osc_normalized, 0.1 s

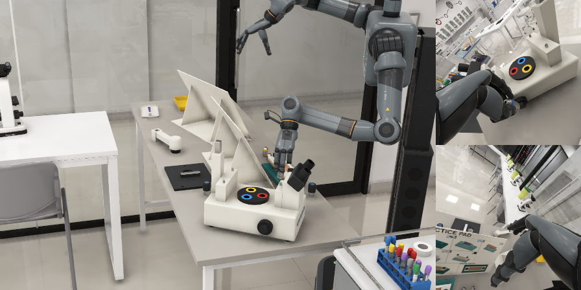R 563 68 493, 0 0 -100, 100 0 0, 96, tips 17 -13 122, 29 106 123, 6 107 125, -18 107 121. L 407 422 166, 1 -2 -100, -2 -100 2, 15, tips 17 -32 123, 25 -61 124, 6 -65 125, -14 -43 57. Base. Camera 279 2343 1059, 17 -90 -39, -98 -19 2

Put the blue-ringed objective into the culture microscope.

[0.000, 0.000, 0.000, 0.000, 0.000, 0.000, -1.00, 0.000, 0.000, 0.000, 0.000, 0.000, 0.000, 0.000, 0.000, 0.000, 0.000, 0.000, 0.000, 0.063, 0.107, 0.067, -0.009, 0.005, 0.049, 1.00, 0.000, 0.000, 0.000, 0.000, 0.000, 0.000, 0.000, 0.000, 0.000, 0.000, 0.000, 0.000, 0.000, 0.000, 0.000]
